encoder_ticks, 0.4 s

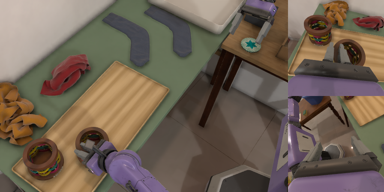R joints 145 80 75 109 115 102 -50, 384 -236 1091, 12 75 -65, 90 -36 -25, 94. L joints 122 52 53 84 76 31 24, 736 320 910, 83 -15 -54, -17 -98 0, 18. Torso joints 559. Camera 419 622 1796, 21 -54 -82, -91 -41 4
3699,2963,2900,3294,3360,3214,1478,94,3431,2638,2648,2999,2908,2404,2316,18,559

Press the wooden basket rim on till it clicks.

3699,2964,2900,3294,3360,3214,1478,94,3425,2639,2645,3001,2899,2396,2329,34,559
